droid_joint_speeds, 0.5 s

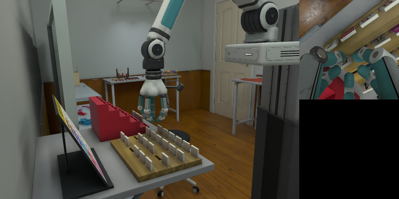R joints -19 45 108 0 27 -2, 536 165 75, 1 0 -100, 93 37 1, 29, tips 0 -23 147, 22 -7 146, 13 18 147, -13 18 147, -22 -7 147. Torso joints 879. Camera 596 968 324, -5 -98 -22, -100 6 -3

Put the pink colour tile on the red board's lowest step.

[-0.38, 0.12, -0.15, -0.01, 0.04, 0.39, 0.81, 0.000, 0.000, 0.000, 0.000, 0.000, 0.000, 0.000, 0.000, 0.000, 0.000, 0.000, 0.000, 0.000, 0.000, 0.000, 0.000]
